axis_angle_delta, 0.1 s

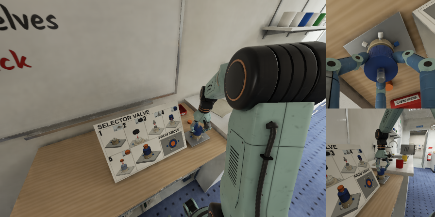R 326 -247 85, 0 1 -100, 90 44 0, 46, tips 0 -30 146, 27 15 146, -27 16 146. Base. Camera 49 167 609, 67 -39 -63, -50 -86 0

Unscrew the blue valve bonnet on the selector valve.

position: 0.1 0.0 0.1; rotation: 0.00 0.00 1.00 27.5; gripper: 3.1; thumb: 0.0 2.8 -1.3; index: -3.3 -1.9 -1.9; middle: 3.3 -2.0 -2.0
